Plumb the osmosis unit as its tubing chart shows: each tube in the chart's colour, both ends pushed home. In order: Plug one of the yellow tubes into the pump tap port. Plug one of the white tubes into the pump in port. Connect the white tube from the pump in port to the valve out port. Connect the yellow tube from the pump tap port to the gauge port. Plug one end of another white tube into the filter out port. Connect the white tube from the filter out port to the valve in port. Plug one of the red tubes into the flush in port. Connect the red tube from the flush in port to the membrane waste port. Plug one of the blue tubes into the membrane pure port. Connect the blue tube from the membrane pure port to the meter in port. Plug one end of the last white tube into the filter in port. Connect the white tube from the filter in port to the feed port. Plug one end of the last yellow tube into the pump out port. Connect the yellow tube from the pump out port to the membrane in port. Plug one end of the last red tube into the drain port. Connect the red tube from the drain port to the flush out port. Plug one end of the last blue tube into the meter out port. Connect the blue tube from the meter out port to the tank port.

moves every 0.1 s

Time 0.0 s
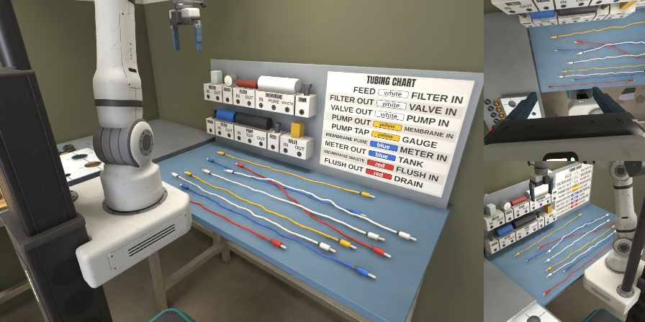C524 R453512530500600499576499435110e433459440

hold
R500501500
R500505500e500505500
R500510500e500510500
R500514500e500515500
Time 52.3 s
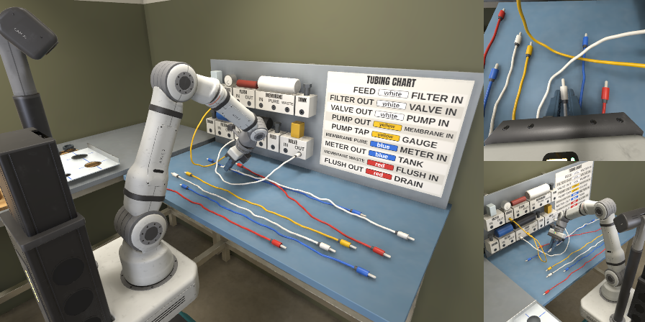C524 R482623520450580533555500583013e455526446

R478458503500512500500
R473452506500515500500
R470448508501519500500
R467445510501520501500
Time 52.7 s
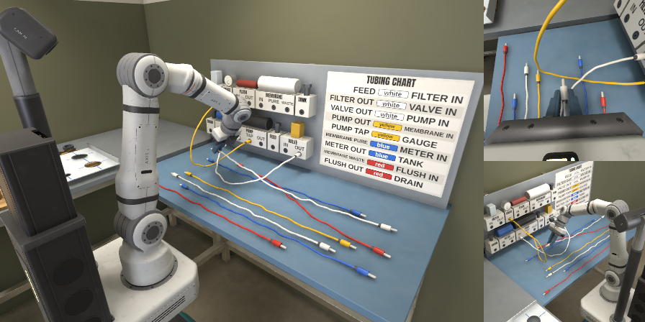C524 R471603522460581543573499569013e439520431

R467444511501520501500
R466448513500520501500
R464453515500521501500
R463463517500521500500
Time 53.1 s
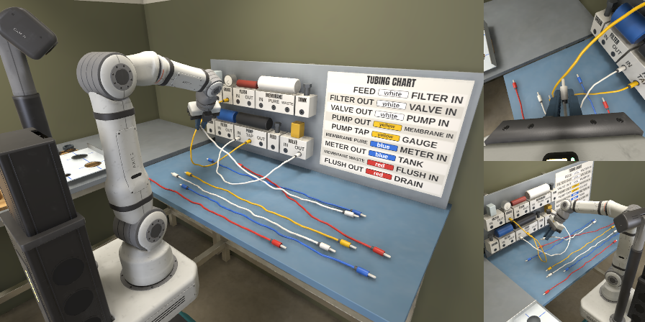C524 R458583526472580553588500547013e427519416

R462476519501521500500
R464495518501521501500
R469515513501520502500
R477533504501520501500
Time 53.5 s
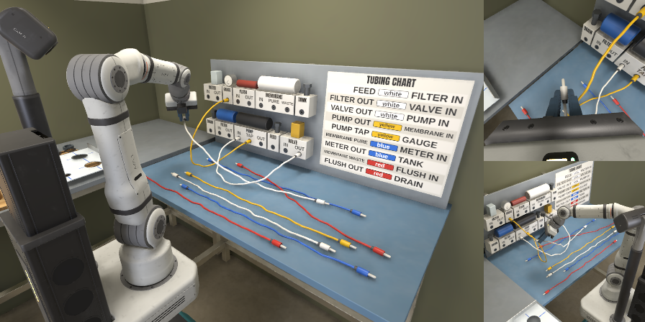C524 R441578534493580559599499513013e427519409

R486547495500521501500
R495552491500521501500
R502551493500520501500
R510543501500518500500
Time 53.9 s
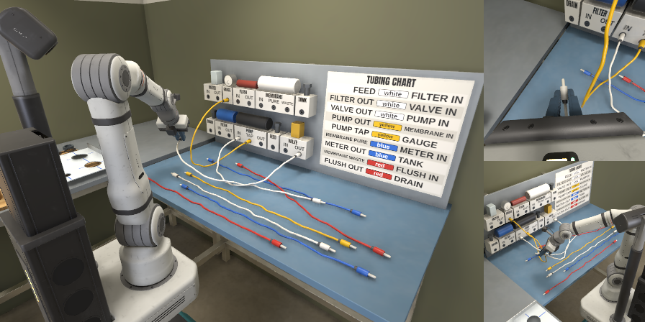C524 R438599532511580559598500483013e428519410

R518532512499516500500
R526521524499515501500
R533511535500515500500
R538505542500514500500
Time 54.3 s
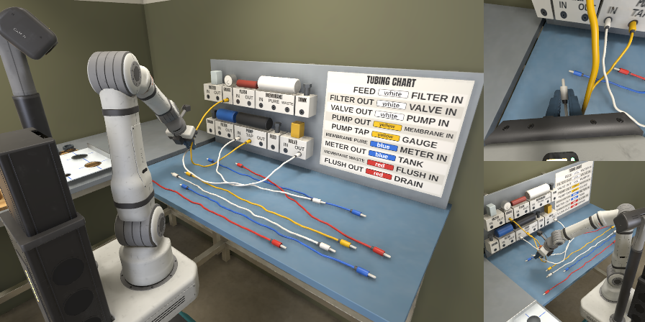C524 R449609542524580555592499460013e429519427

R540502545501513500500
R540501544501512499500
R539500543500512499500
R536501540500511500500
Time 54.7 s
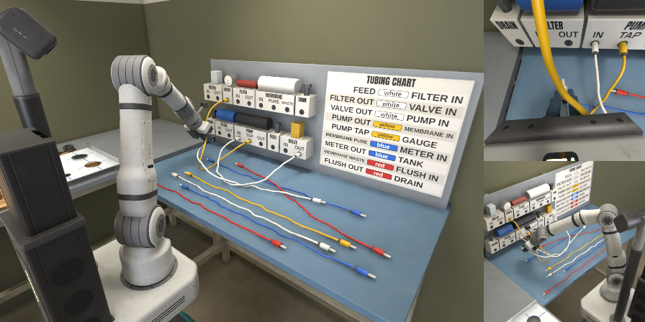C524 R465610561534580549583499444013e433523449

R531502535501509500500
R524501527501507499500
R518500519500505499500
R511500512
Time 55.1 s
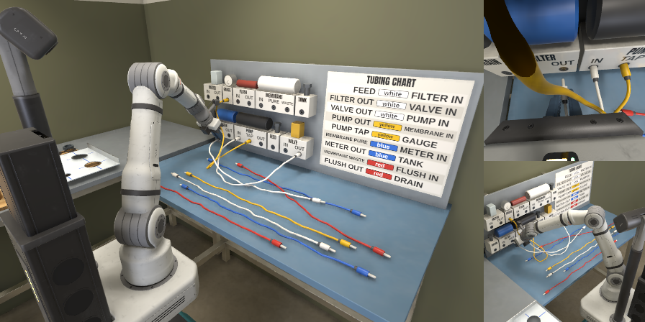C524 R476611573539580546576499435013e436528462

R506500507500501500500
hold
hold
R500499500
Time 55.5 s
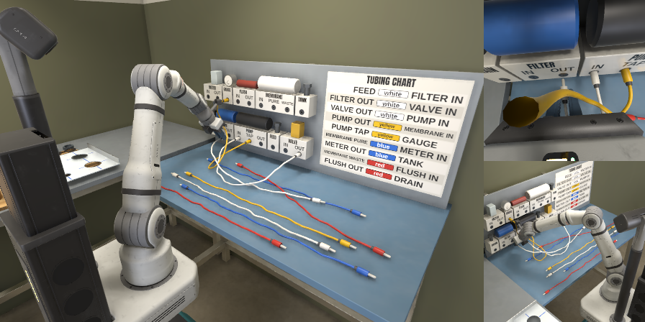C524 R477611575540580545576499435013e437529464

hold
hold
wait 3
R501499501499500501500
R503499502498500502500
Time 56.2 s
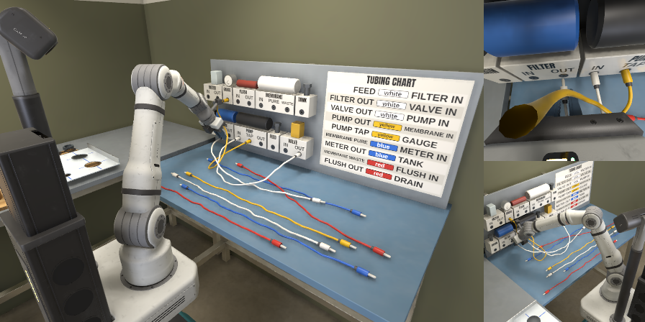C524 R477610575540580545576499435013e437529464

R503500502498500502500
R503500502498500502500
R504500503
R504500504
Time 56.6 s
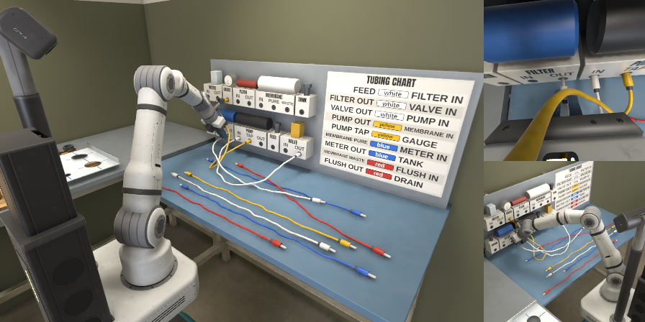C524 R479611577537582543576500435013e438530466

R504500505
R504499505
R504500505
R504500505
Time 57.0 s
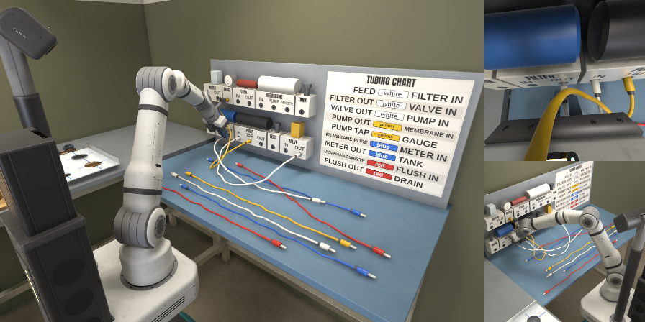C524 R480610578537582543576500435013e439532468

R505500505
R505500506
R506500507
R507500508501500499500
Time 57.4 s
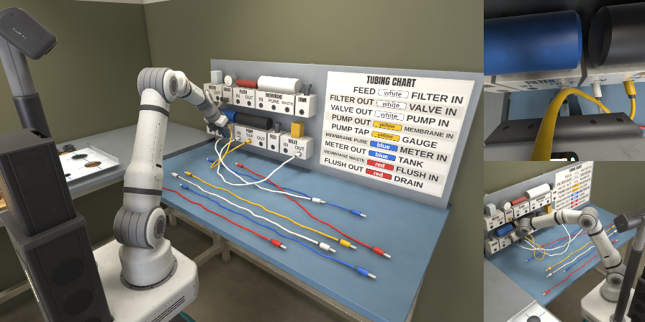C524 R481610579537583542576499435013e440532469

R507500507
R501500501500500500500
hold
hold
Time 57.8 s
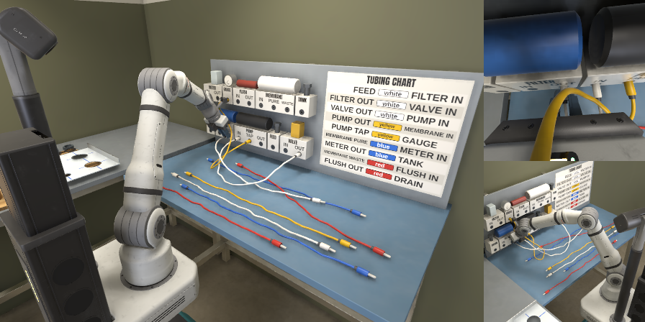C524 R482610580537583542576499435013e440532469

hold
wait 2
R500500500501500499500
hold
R500500499
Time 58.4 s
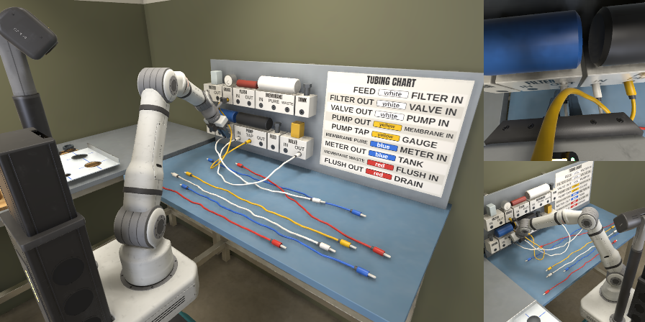C524 R482611580538582543576499435013e440532469

hold
hold
R500500499500500500515
R500500499500500500509
hold
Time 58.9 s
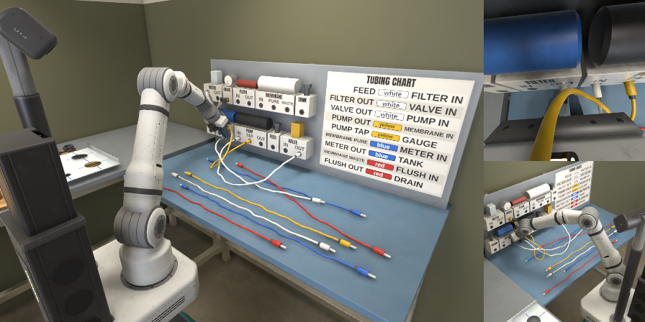C524 R482611579538582544576499435020e440532469

hold
R499500500
R497496497
R493491493500501500500
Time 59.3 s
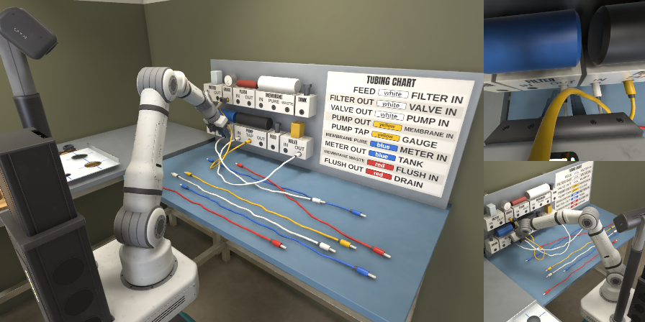C524 R481610579538582543576499435022e439532468

R488487487500502500500
R483485482500503500500
R477484474500504500500
R471484467499504501500
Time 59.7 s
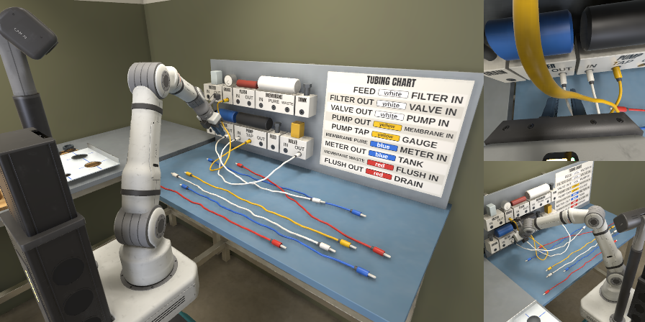C524 R474604571540581542573500432022e435527459

R466485461499505501500
R464485457500507500500
R468480456500508500500
R476474456499509500500
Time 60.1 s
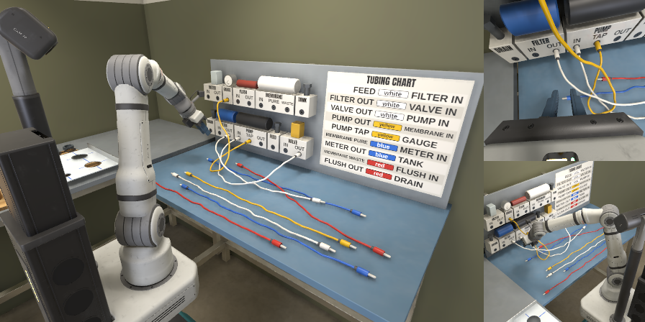C524 R460597553544581539566500425022e430521442

R488467459499510500500
R498461461500511500500
R509458463500513500500
R516459464499514500500
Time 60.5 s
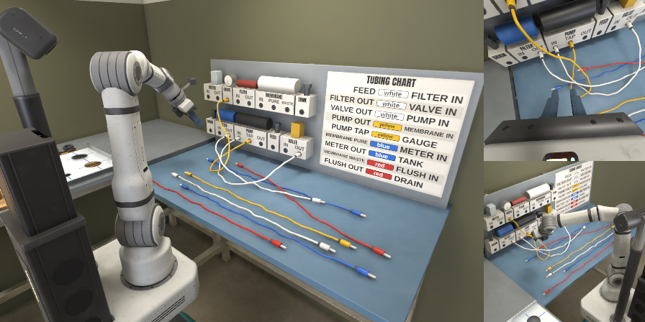C524 R458581536550581531553500415022e429519426

R524469465499514500500
R531482466500514500500
R538499466500513500500
R544511467500513500500
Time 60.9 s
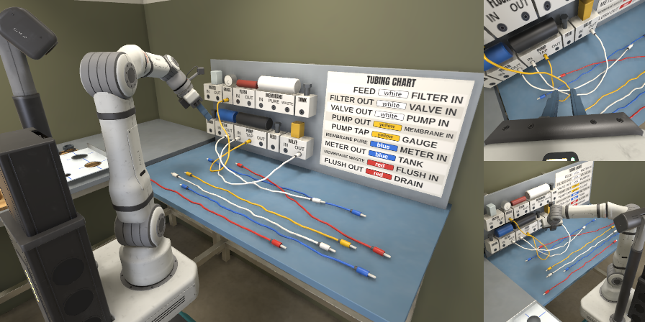C524 R469572523554581522537500407022e428519417

R548519466499514500500
R549522467499514499500
R550524467500514499500
R550524466500514499500
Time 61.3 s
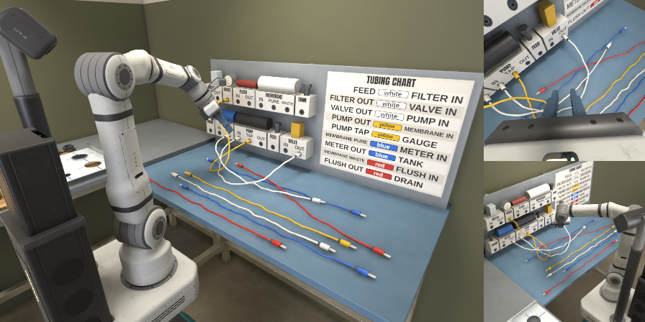C524 R492582507558581509515500401022e427519415

R550524466500513499500
R550525467500513499500
R551525467500514499500
R551524467499514499500
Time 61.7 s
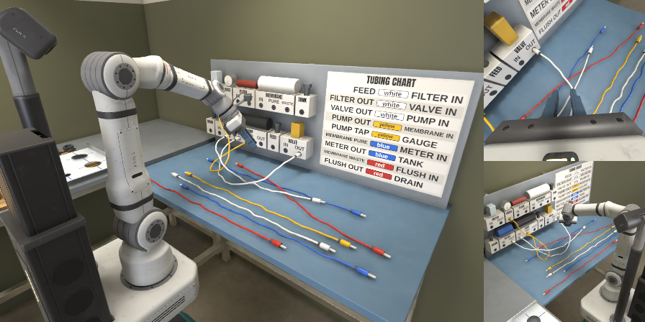C524 R511591494559581499498500400022e429519420

R550524466499513500500
R550525466500513500500
R551525467500514499500
R551525467500514499500
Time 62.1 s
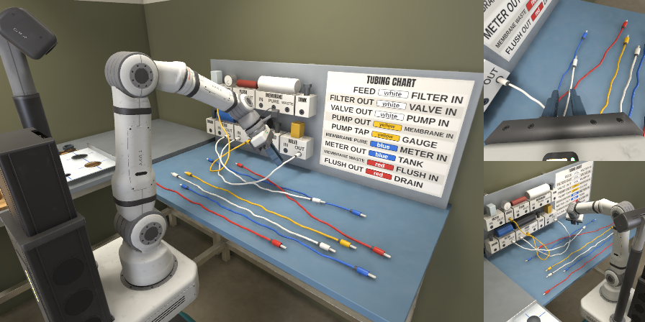C524 R535603478557581486475500403022e439520429

R548525469500513499500
R543527471499512499500
R536527477499511499500
R529527482500509499500
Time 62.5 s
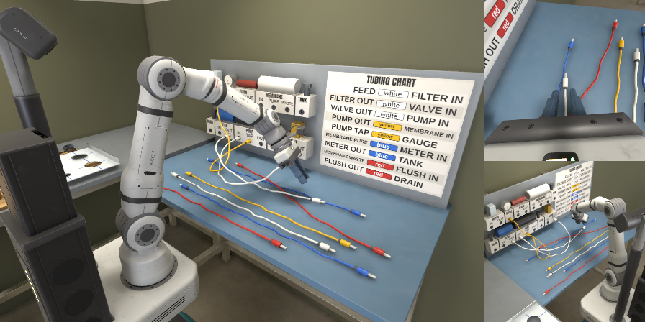C524 R554614466554580475458500409022e454523436

R519523488500507499500
R511519494500505499500
R505512498
R502506499500501500500
